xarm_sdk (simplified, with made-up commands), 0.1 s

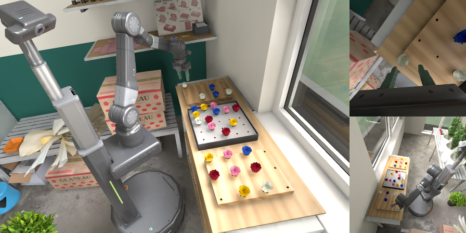R 556 114 123, 11 2 -99, 26 -97 1, 52. Base. Camera -156 -852 751, 41 67 -62, 79 -60 -12
arm.set_servo_cartesian([556.3, 113.6, 123.1, 179.4, -6.5, 15.1])
arm.set_gripper_position(400)
base.move(0.0, 0.0, 0.0)

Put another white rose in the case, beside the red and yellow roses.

arm.set_servo_cartesian([565.4, 128.8, 108.1, 179.7, -6.8, 15.1])
base.move(0.0, 0.1, 0.0)
